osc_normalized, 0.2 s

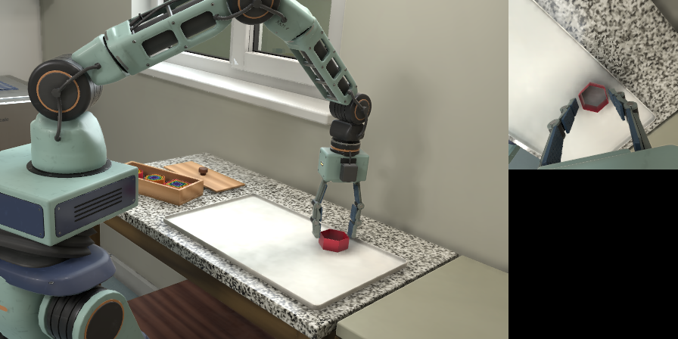R 441 -388 49, 0 1 -100, 61 -79 -1, 71. Base. Camera -702 -750 557, 85 43 -31, 47 -88 6

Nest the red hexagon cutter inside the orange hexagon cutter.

[0.001, -0.001, -0.011, 0.000, 0.000, 0.000, -0.03, 0.000, 0.000, 0.000]
